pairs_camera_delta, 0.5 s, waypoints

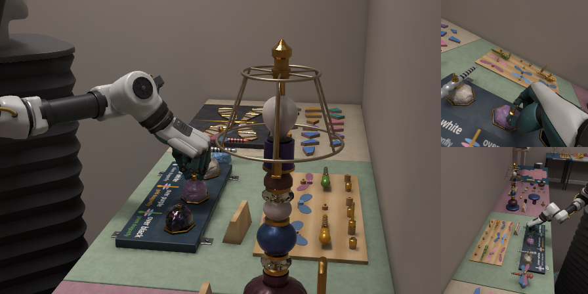R -55 57 1321, 4 84 54, 99 6 -16, 4, tips 15 33 124, 16 59 126, 7 45 63, -10 43 56, -22 42 51. Base. Camera 526, 0 -95 -30

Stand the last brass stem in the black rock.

position x=+0 y=+0 z=+0 grip=+8 thumb thumb_x=+0 thumb_y=-5 thumb_z=+0 index index_x=-1 index_y=+6 index_z=-1 middle middle_x=-1 middle_y=-1 middle_z=+9 ring ring_x=+0 ring_y=-3 ring_z=+8 little little_x=+0 little_y=-2 little_z=+5 | base forward=+0 left=+0 turn_left=+0.0
